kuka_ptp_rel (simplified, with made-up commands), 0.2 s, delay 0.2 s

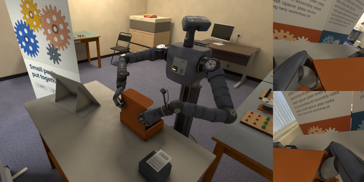R joints 71 43 -84 97 65 -25 77, 603 -24 970, -4 79 -61, 100 5 0, 4, tips 14 28 124, 21 47 124, 4 47 125, -12 49 120, -27 49 109. L joints 40 45 -41 103 65 -43 58, 596 113 972, 4 -80 -60, -100 -5 0, 4, tips 14 -29 124, 21 -47 125, 2 -48 124, -13 -49 120, -27 -49 109. Torso joints 687. Base. Camera 1104 671 1559, -57 -66 -49, -77 64 3

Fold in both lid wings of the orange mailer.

R: PTP_REL {A1 -0.97, A2 1.62, A3 0.91, A4 1.97, A5 -0.40, A6 -0.36, A7 0.17}
R: GRIP(0.0)
R: SET_thumb({thumb_x -0.9, thumb_y -21.1, thumb_z 5.1})
R: SET_index({index_x 2.4, index_y 11.2, index_z 4.0})
R: SET_middle({middle_x -1.1, middle_y 11.2, middle_z 6.1})
R: SET_ring({ring_x -0.2, ring_y 1.1, ring_z 0.5})
R: SET_little({little_x 0.0, little_y 1.1, little_z 0.0})
L: PTP_REL {A1 -1.45, A2 2.12, A3 0.73, A4 1.89, A5 0.85, A6 0.62, A7 0.00}
L: GRIP(0.0)
L: SET_thumb({thumb_x -1.1, thumb_y 22.2, thumb_z 6.0})
L: SET_index({index_x 1.5, index_y -12.1, index_z 5.0})
L: SET_middle({middle_x -2.0, middle_y -8.1, middle_z 4.0})
L: SET_ring({ring_x -0.4, ring_y -2.5, ring_z 0.8})
L: SET_little({little_x -1.4, little_y -2.6, little_z 0.2})
